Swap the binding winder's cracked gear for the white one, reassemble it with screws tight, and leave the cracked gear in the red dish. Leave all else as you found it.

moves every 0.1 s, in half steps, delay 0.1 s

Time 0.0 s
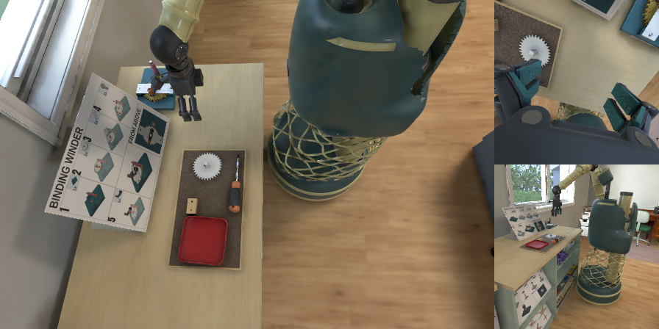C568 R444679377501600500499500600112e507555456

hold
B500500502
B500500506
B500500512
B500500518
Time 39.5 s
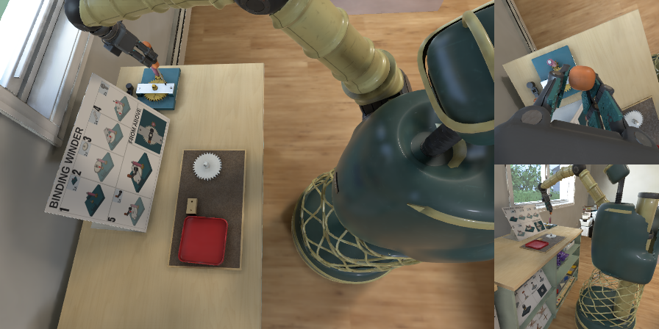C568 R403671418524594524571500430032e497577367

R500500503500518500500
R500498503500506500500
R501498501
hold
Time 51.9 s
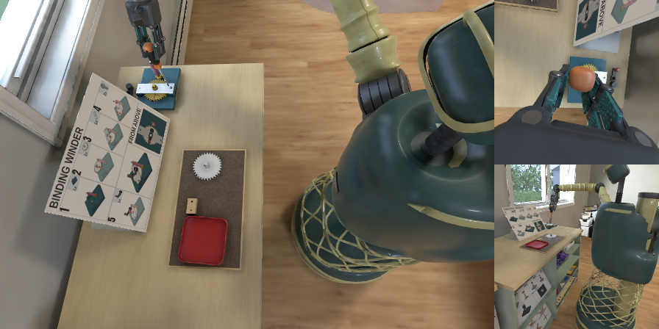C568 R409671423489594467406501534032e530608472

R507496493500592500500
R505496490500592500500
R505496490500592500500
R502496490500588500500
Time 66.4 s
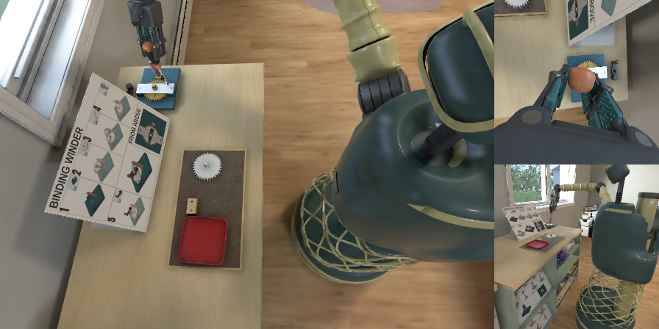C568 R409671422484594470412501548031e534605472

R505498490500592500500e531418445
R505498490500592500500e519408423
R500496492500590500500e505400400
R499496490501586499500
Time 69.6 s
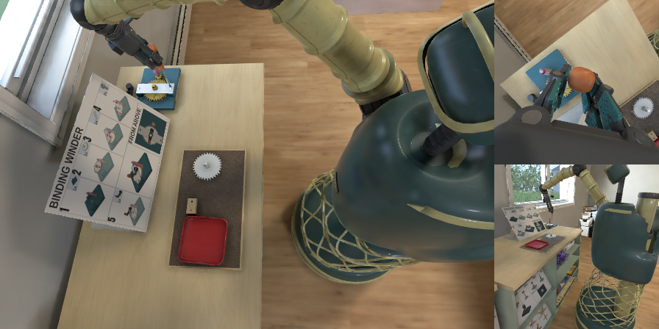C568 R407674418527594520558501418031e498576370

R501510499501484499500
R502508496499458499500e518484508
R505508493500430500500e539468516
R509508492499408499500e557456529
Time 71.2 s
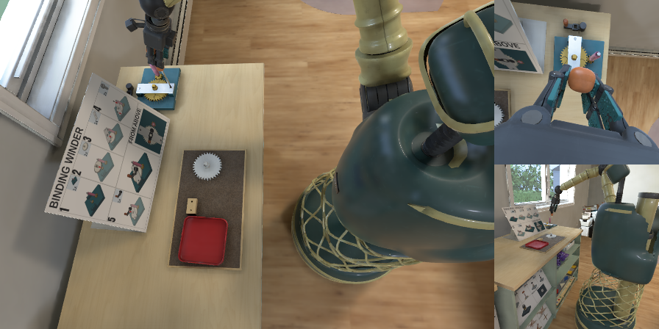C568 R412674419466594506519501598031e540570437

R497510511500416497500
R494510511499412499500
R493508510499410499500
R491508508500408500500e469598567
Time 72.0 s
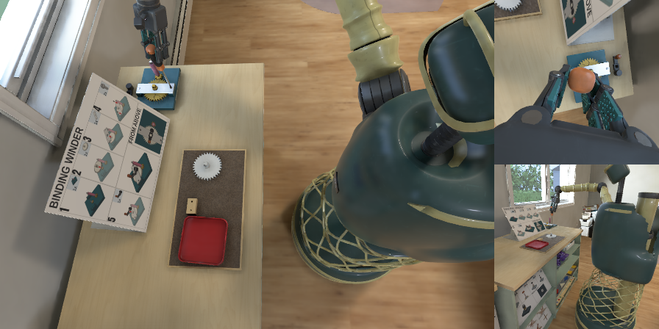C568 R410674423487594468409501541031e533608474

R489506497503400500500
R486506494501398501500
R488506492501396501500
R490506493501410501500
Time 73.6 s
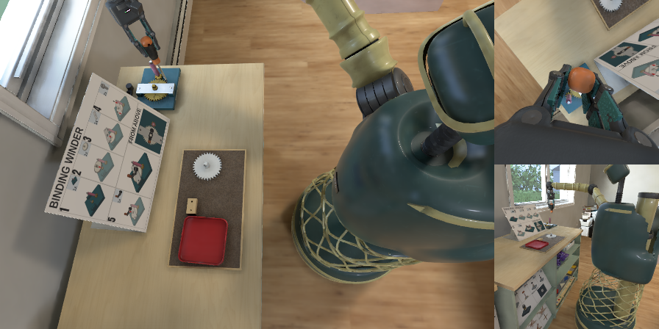C568 R407666422520594473417501444031e513612464

R499496501500580500500e550490527
R497496497499584501500
R496498498499584501500
R496498501500584500500
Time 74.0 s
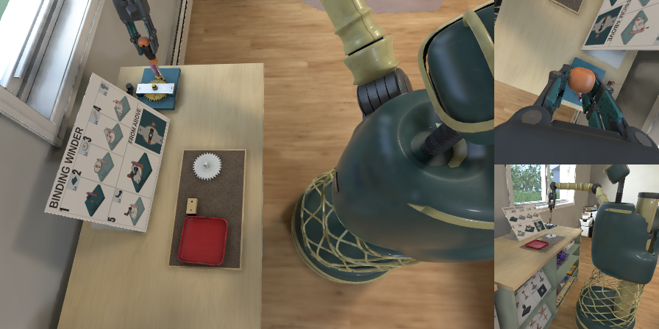C568 R406666422502594466400502500031e523610469

R493498498500584500500
R490496495501584501500e536454483
R487496495501584501500e527444470
R483498494500584500500e518434451
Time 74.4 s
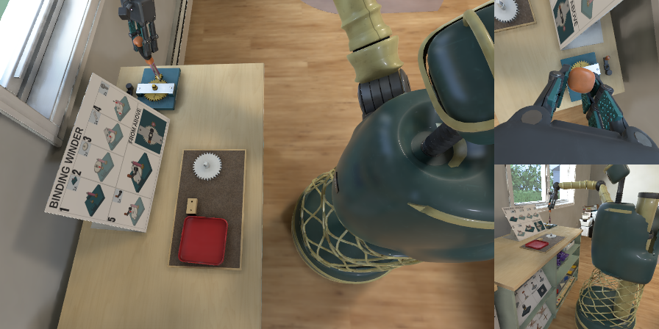C568 R404666422481594472420501560031e532601468

R480498494500586500500e506424432
R478498493500586500500
R475496493500584500500
R473498492501584499500
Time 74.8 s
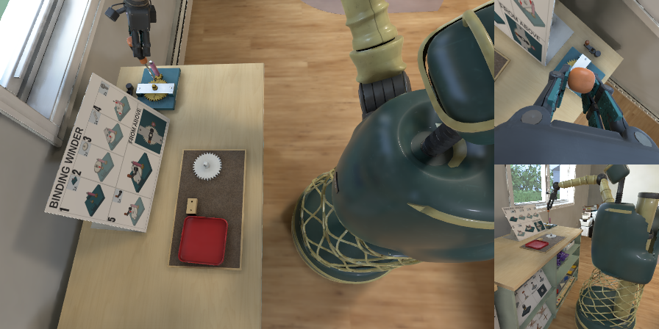C568 R400666422467594489473502596031e534585454

R468496492503584500500e459432364
R468496492503584500500e450448361
R469498493501584499500e442462358
R468500492500584500500e436478360
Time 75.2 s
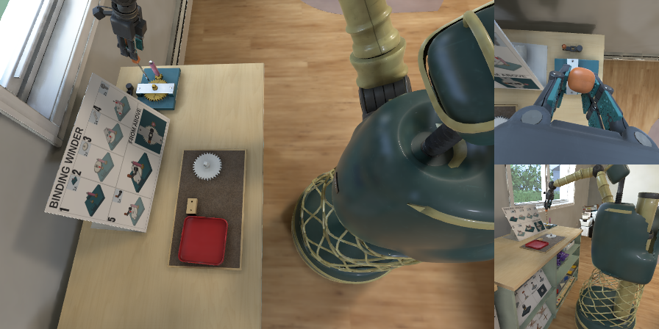C568 R393665420468594511536502593031e525571426

R468500492501586501500e433496369
R470498495503586500500
R472498496500584500500
R473500498500584500500
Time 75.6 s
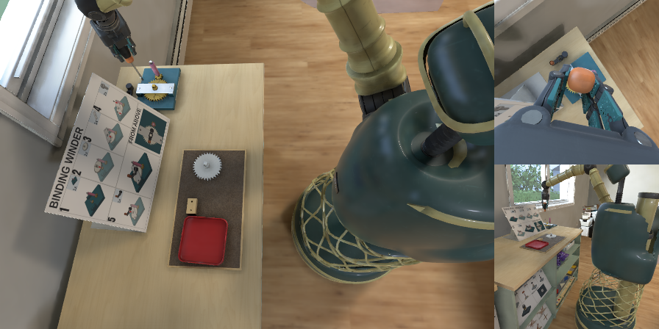C568 R387665419481594528586501552031e511570398

R475500499500584500500e428546431
R477500499500584500500e430554450
R480500502501584499500e431560463
R481500504501582499500e433566478
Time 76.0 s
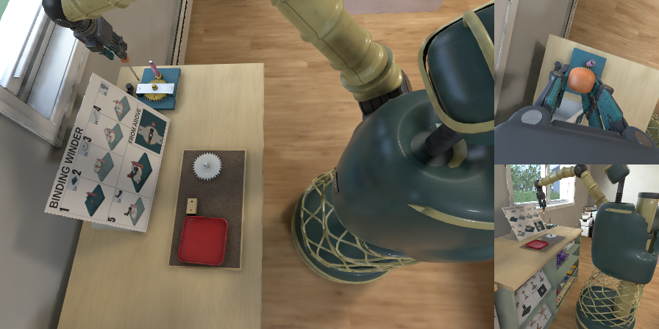C568 R381665419502594533599501489031e495579382

R481500504500580500500e440566491
R486502505500576500500e448562502
R491506505500564500500e459552508
R496518504500544500500e473538509
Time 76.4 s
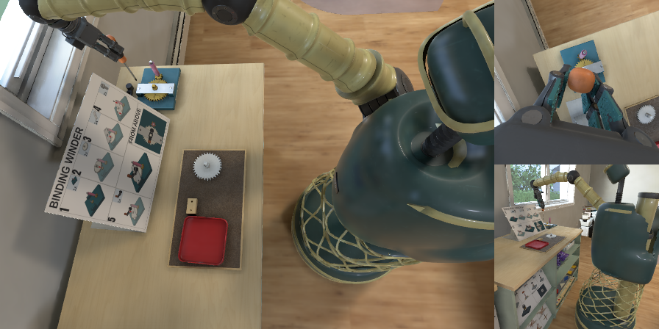C568 R377665420522594526575501434031e482593379

R498526504500526500500e483524508
R500526503e490512504
R501520501e497504500
hold
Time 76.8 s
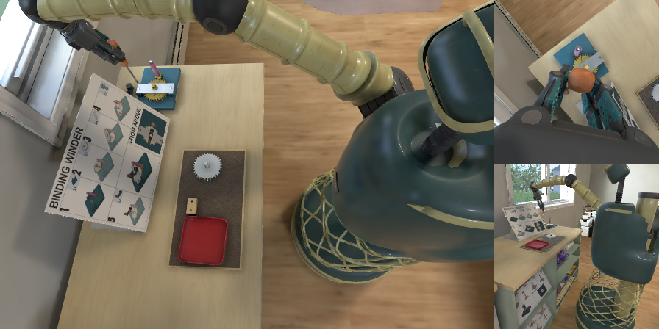C568 R376670421527594520558501418031e477599381

R501500499
hold
hold
R492504491503502500500
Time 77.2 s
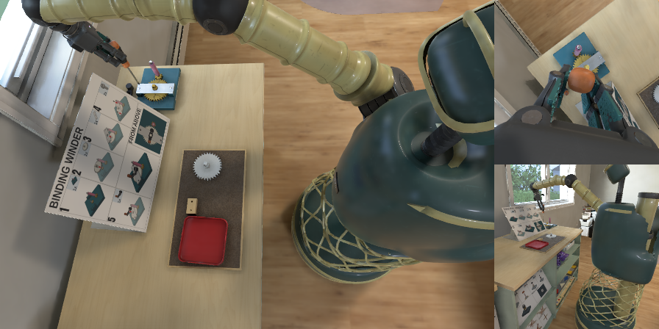C568 R377672421527594520558501419031e477599381

R488508487
R493510490
R501508499
R503506503
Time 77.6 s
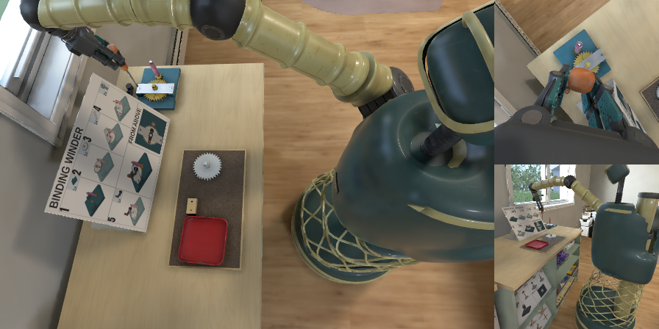C568 R375674419527594521558502418031e476601379

R500508500
R500510497
R501510499500496500500
R503510497500474500500
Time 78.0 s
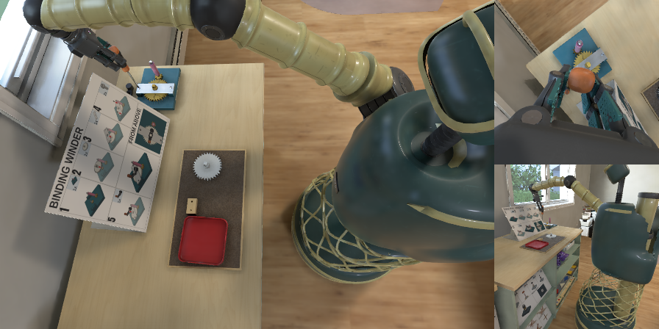C568 R375675419527594521557502418031e476601379

R504510496500448500500
R506512495500422500500e543444496
R509512495499400499500e559430511
R513512496497390497500e567428528
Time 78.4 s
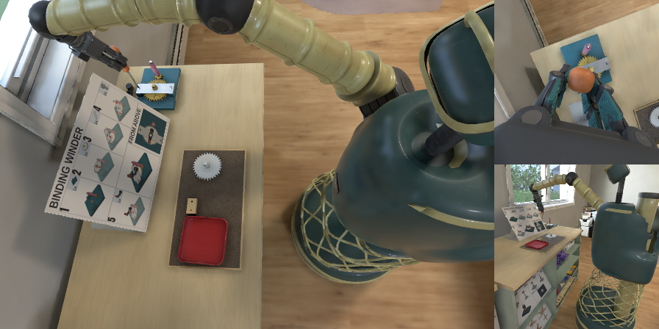C568 R376675419519594529578503437031e481593377

R513512496499390496500e569434551
R513512499499390496500
R511510503497390497500
R512508508497390497500e566474630
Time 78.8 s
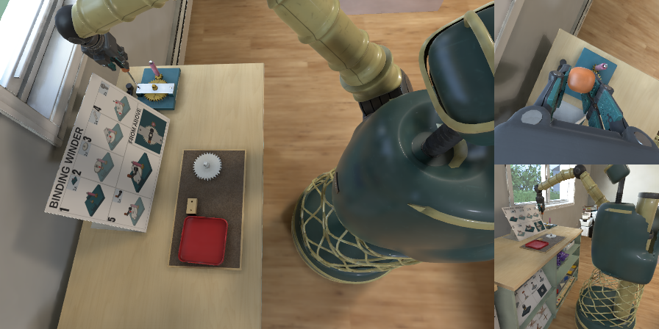C568 R378675418489593534597502524031e497578386

R510508507499394496500e558498651
R507508510499398496500e547520660
R505508512499400496500e539542663
R504508513499404496500e529562661
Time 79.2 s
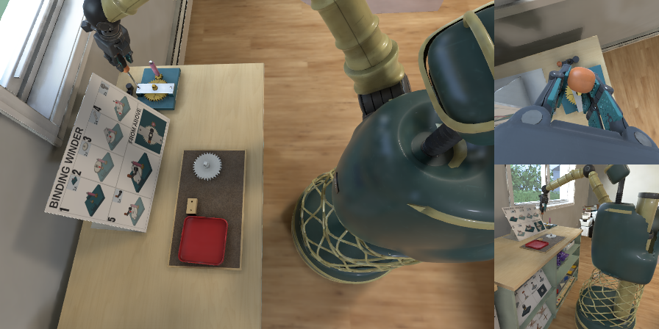C568 R380675419469593517550501586031e510576415

R502508514497406497500e520580648
R499508514497406497500e508590629
R495508513500408497500e496594605
R494508511501408499500
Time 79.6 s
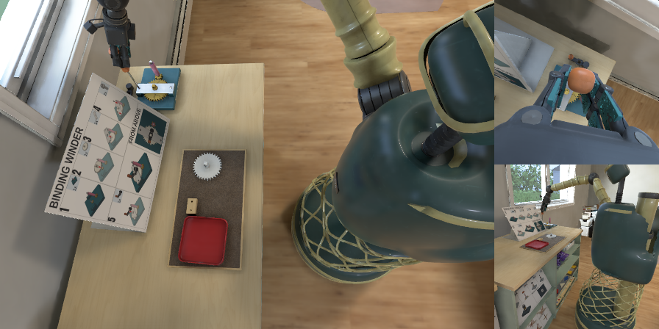C568 R381675422467594492481502598031e515591446

R493508510500408500500
R491506508500408500500
R490506504501406501500
R489506500501406501500
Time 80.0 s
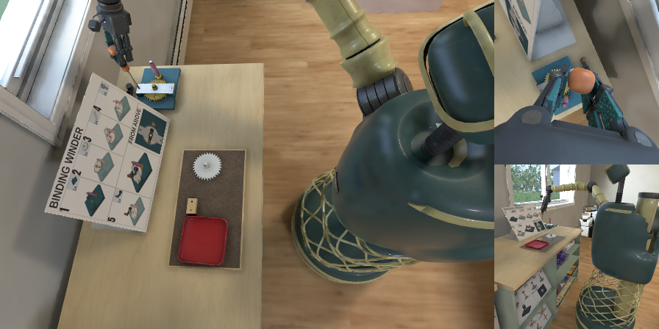C568 R379675424481594472422503563031e509608458

R487506498501404501500e433554475
R487506495501402501500e429550462
R489506494501400501500e427544448
R489506491503400503500
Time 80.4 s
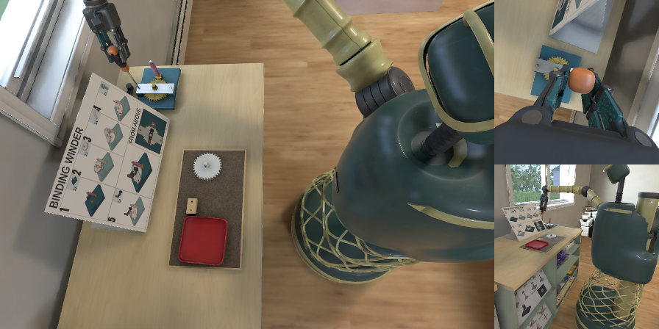C568 R377675424504594465400503495031e495620452

R489506491501400501500
R492496491501430501500
R497482494500472503500
R506476500498512504500
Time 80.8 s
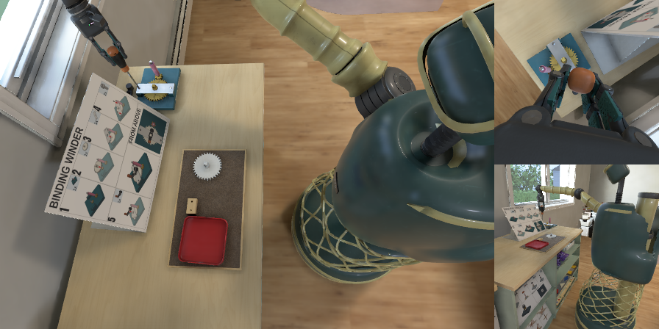C568 R375675423525594476425503434031e481626438

R511482503500546503500
R511494503499574501500e553478560
R510496502499592501500e565474568
R513496502499598501500e572466564
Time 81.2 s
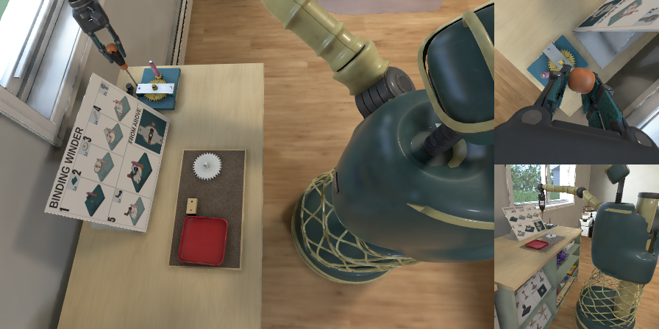C568 R376672423515594470409502459031e488622445

R513496499499598501500e573460552
R513496499499598501500e572458543
R510496499499596501500
R510498496497594500500
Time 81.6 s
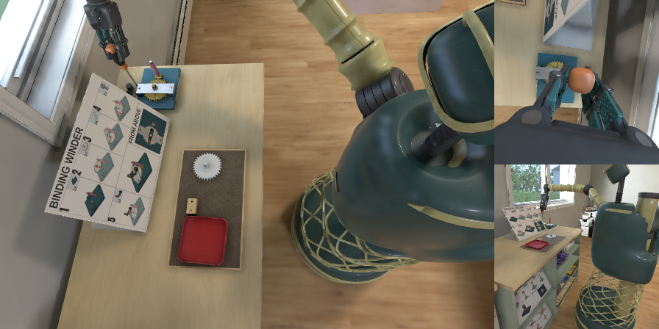C568 R378672423494594467403501523031e504614457

R507498493499592499500
R506496492500592500500
R506496492501592499500e524418443
R506496492501592499500e512416421
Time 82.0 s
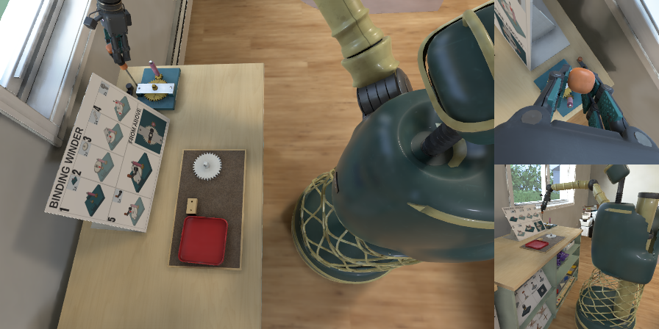C568 R380672423471594481449502586031e514599454

R502498490500592500500e500416397
R499498490500594500500e487422376
R499496490501596499500e474432360
R499496490501598499500e462448350
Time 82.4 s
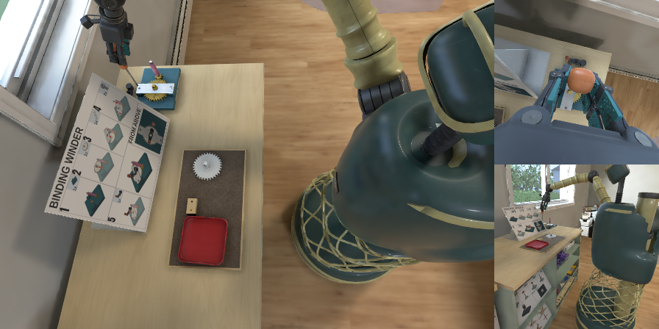C568 R381672421466594503518503598031e515582433

R496498490501600499500e454470350
R492500491501604499500e442494355
R490500493501608499500e433514366
R489500494500610500500e428534384
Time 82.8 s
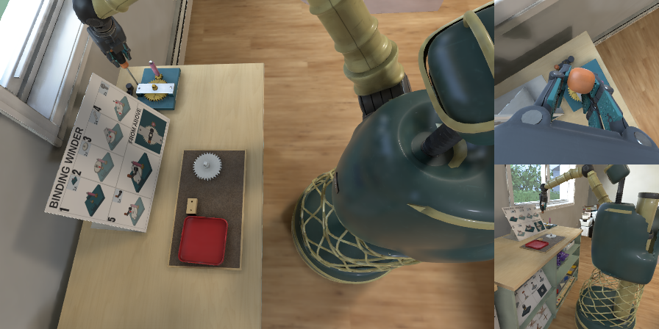C568 R380672420479594526581502558031e505575402

R490500495500610500500e424552409
R490500498501610499500e423566435
R490502501501610499500e424574462
R491502502499602499500
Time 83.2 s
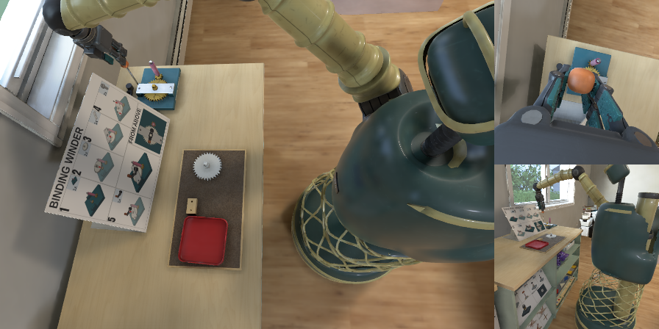C568 R378671420505594533597502478031e490585382

R494502503499584499500
R497500503500560500500
R499500501500538500500
R500500500500520500500
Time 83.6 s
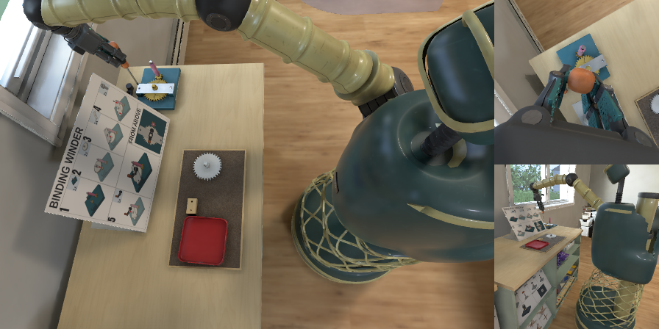C568 R376672420525594523565502424031e479597380

R501500501
R501500501
hold
hold
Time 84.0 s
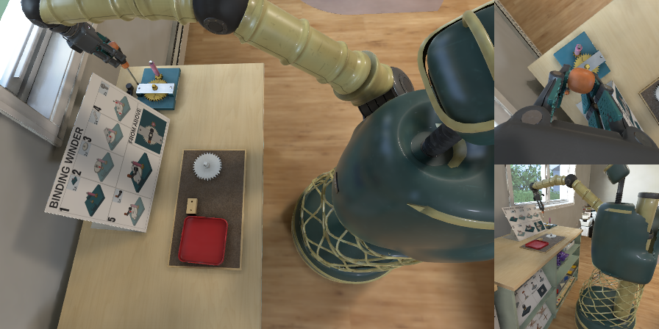C568 R376672420526594521558502418031e477599381

hold
R495502494
R491506490
R495510491
R501508499
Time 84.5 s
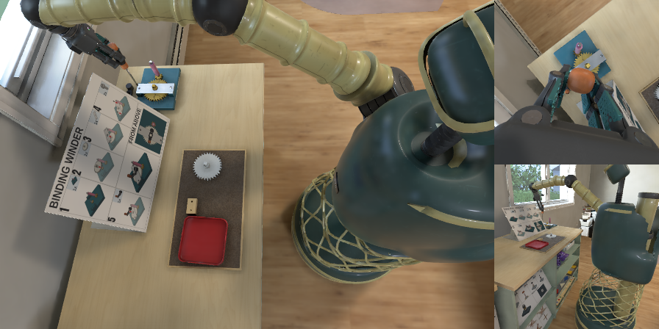C568 R375672420526594521558502418031e476600381

R504506502
R503506503
R500510500
R500510497500496500500
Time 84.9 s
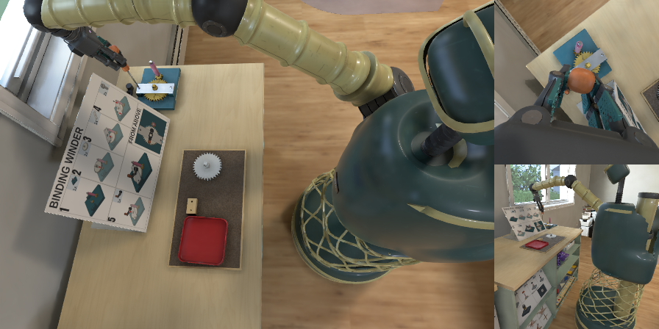C568 R375675420526594521558502418031e476600381

R502508496500474500500
R503508494500448500500
R506510495499422499500e543446499
R509510495499400499500e557432515
